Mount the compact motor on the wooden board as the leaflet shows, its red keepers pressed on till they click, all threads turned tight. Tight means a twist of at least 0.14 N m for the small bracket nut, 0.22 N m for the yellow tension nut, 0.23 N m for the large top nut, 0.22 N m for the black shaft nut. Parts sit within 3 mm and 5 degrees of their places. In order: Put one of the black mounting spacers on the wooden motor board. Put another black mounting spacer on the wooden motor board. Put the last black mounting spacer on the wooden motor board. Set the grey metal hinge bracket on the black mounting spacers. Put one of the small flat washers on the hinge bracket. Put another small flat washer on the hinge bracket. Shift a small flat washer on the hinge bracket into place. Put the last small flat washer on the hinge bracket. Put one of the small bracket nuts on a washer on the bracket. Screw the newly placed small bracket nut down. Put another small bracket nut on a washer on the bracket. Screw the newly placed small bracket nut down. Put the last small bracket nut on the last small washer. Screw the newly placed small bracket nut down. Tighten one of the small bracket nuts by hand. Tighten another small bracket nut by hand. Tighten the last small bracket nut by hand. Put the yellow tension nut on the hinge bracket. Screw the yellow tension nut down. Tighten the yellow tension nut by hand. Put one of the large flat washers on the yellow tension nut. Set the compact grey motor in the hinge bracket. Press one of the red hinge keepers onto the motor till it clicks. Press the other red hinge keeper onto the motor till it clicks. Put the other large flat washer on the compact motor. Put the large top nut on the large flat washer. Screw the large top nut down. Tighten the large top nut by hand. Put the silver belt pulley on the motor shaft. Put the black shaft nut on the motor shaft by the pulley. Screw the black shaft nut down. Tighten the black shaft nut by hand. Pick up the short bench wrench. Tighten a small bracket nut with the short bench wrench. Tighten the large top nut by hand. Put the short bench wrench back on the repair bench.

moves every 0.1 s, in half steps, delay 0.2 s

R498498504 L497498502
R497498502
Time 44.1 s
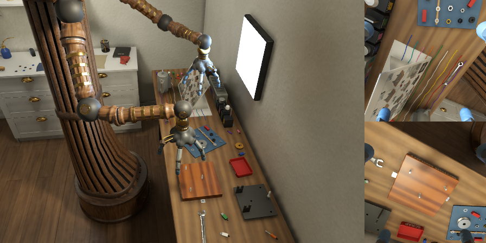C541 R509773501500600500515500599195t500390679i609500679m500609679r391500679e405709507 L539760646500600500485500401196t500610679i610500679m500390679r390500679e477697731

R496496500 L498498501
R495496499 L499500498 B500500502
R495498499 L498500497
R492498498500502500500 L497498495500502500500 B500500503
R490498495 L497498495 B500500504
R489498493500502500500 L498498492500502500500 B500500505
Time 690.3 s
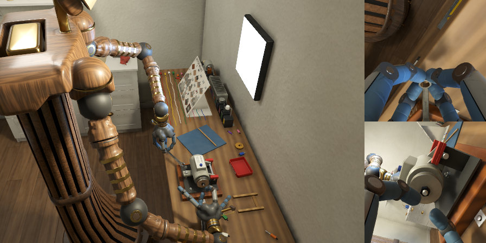C541 R540817481485499599459591494025t500478663i646500657m500523663r354500658e462762414 L486828564507599491506509599013t500513676i513502674m500481678r482501678e449716660

Lt499482488m490542466
Lt499482488r541492466
Lt499482488i483496489
Lt499482488
Lt499482489i483496490
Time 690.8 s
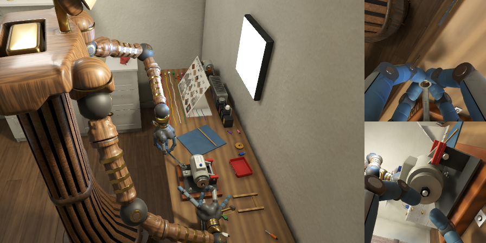C541 R540816481485499599459591494025t500478663i646500657m500523663r354500658e462762414 L486828563507599490507509599013t500514676i513501674m500481678r482501678e449716660

L498498501500500500500t498482489i484495490
Lt498483489
Lt498483488
Lt498483488m490542465r541491465
Lt498483489i485495491
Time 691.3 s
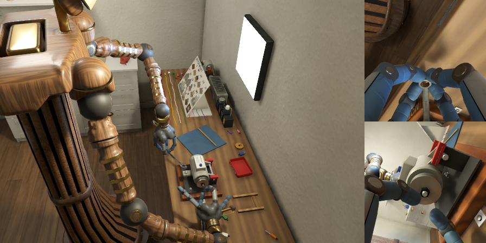C541 R540817481485499599459591494025t500478663i646500657m500523663r354500658e462762414 L486828563507599491507509599013t500514676i514501674m500481678r482501678e450716660

Lt498483489
Lt498484489
Lt498484490m489543465
Lt498484490i486495492
Lt498484490r542491465
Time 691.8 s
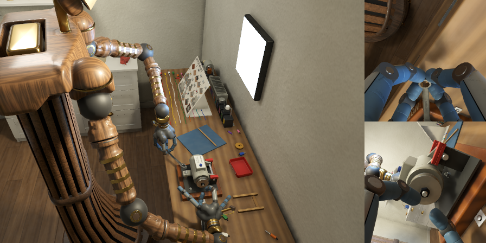C541 R540817481485499599459591494025t500478663i646500657m500523663r354500658e462762414 L486828563507599491507509599013t500513676i514501674m500480678r482501678e450716660

Lt498484490
Lt498484490
Lt498484490m489543464r542490465
L500502500499502498500t498484490i487495492
L502504499497504495500t498485490
L503504498494506494500t498485490
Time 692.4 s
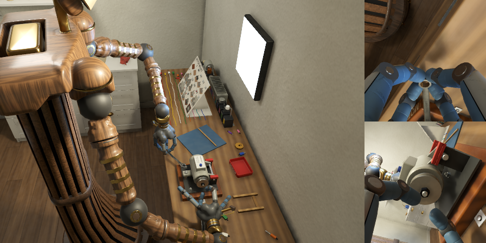C541 R540817481485499599459591494025t500478663i646500657m500523663r354500658e462762414 L487828563507599490508509599014t500514676i514501674m500481678r482501678e450716660

L506504499494506494500t498485490r542490464
L504504500t497485491i487494493m490543464
L505502497496502498500t497485491
Lt497485491
Lt497485491
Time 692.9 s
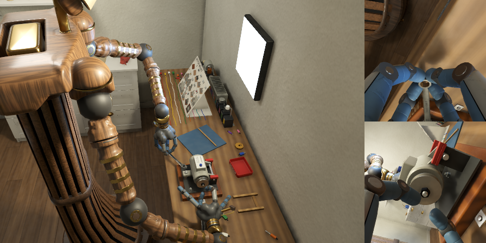C541 R540816481485499599459591494025t500478663i646500657m500523663r354500658e462762414 L488830563510599487512512599014t500514676i514501675m500481678r482501678e448716661

L497498499499500498500t497485491
Lt497485491i487494493r542489464
Lt497486491
Lt497486491
Lt497486491
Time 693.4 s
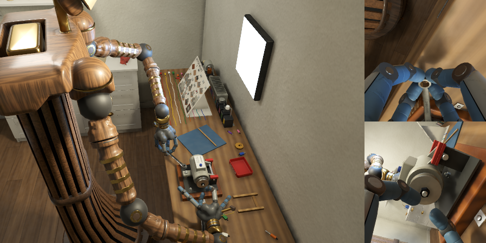C541 R540817481485499599459591494025t500478663i646500657m500523663r354500658e462762414 L489830563511598486512513598014t500514676i514500675m500480678r482501678e448717661

Lt497486492
L497500502t497486492i488494493
Lt497486492
Lt497486492
Lt497486491
Lt497486491
L498496501502502499500t496486491m491544463
L500496500503504501500t496487492r542489464
L501498497t496487492
L501502497t496487492
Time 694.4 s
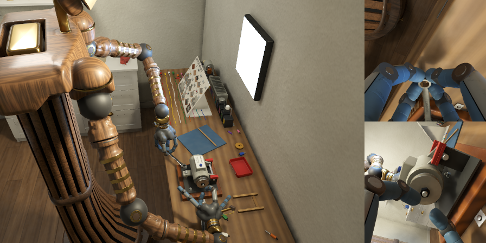C541 R540816481485499599459591494025t500478663i646500657m500523663r354500658e462762414 L489830563510599487514511598014t500514676i514500675m500480678r482501678e449716660

L502502499t496487492
L502500499t496487491i488494493
L502498496t496487491
L506498494t496486491
L508498493t496486492
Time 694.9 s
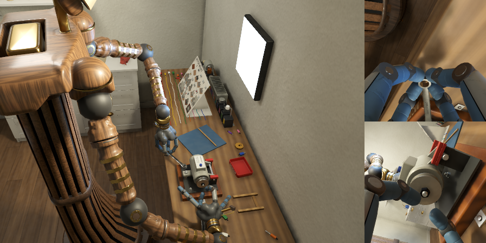C541 R540816481485499599459591494025t500478663i646500657m500523663r354500658e462762414 L489830562510599487514511598014t500514676i515500675m500481678r482501677e449716660

L509498492t496486492
L510496489t496486491
L512496488t496485491r540488466
L512496488t497484491i484494491
L512498488t497484491
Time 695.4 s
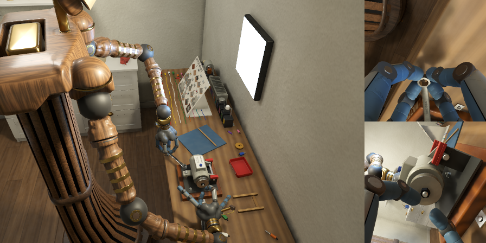C541 R540816482485499599459591494025t500478663i646500657m500523663r354500658e462762414 L490830562509599488513511598015t500516677i518500677m503481678r485502676e451716658

Lt497484491i480495489r537487467
Lt497485491i479496488r536487469
Lt497484490r535487469
Lt497484490i478496487r535487470
Lt497484490
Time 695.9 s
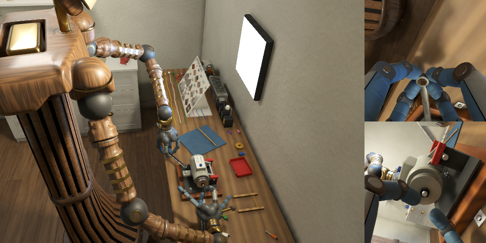C541 R540817481485499599459591494025t500478663i646500657m500523663r354500658e462762414 L492830561509599488514511598015t500515677i520499677m505481678r487502675e452717657

L501496497500500500500t497485490m485543464r534486470
L501496497501500502500t498484490i477497486
L503494498504498502500t498485491r534486471
Lt498485491
L501496497501500502500t498484491i476497486
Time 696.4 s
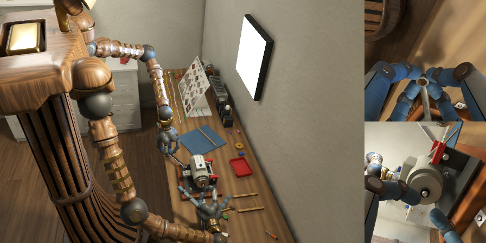C541 R540816481485499599459591494025t500478663i646500657m500523663r354500658e462762414 L492830561508599490514509599015t500515677i520499677m505481678r487502675e454716656

L501496497501500502500t498484491r534486472
Lt498484490i476497485
Lt498484490r533485472
Lt498484490
Lt498484490i475498484r533485473
Lt498484490m485543464
L500498500t499484490
L498498501502500499500t499484490i474498484
L497498502503500501500
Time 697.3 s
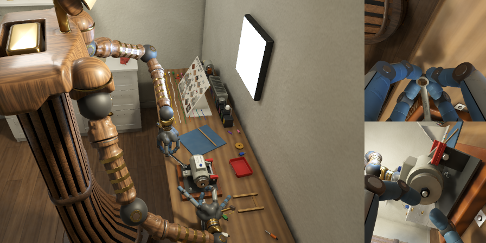C541 R540816481485499599459591494025t500478663i646500657m500523663r354500658e462762414 L492830561506599491514508599015t500515677i520499677m504481678r487502675e455716655

hold
L498498504t499484490i474498483m485543464r533485474
hold
L497500502
L497500502
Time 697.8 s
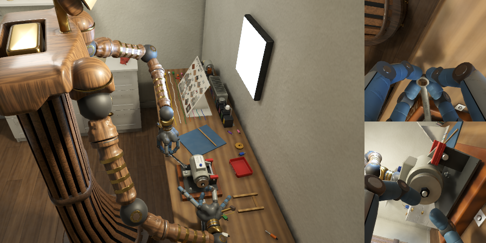C541 R540817481485499599459591494025t500478663i646500657m500523663r354500658e462762414 L491830561506600492514507599015t500515677i519499677m503481678r486502676e455715655

hold
hold
L501498506500504500500t499484490i474499483m485543465r533485474
L506498510500508500500
L509498511501508502500
L509500511501510502500i473499482
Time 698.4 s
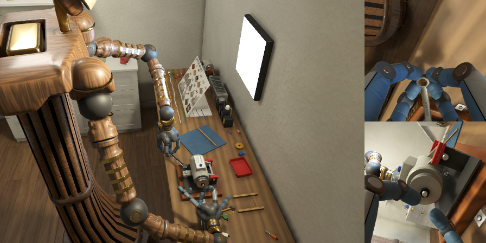C541 R540817481485499599459591494025t500478663i646500657m500523663r354500658e462762414 L492830561505600492517507598015t500515677i519499677m503481678r486502676e456714655

L509500511500510500500
L509498511500510500500
L512498512500510500500t500483490r532484475
L512498512502510499500
L511498510502508499500i472500481
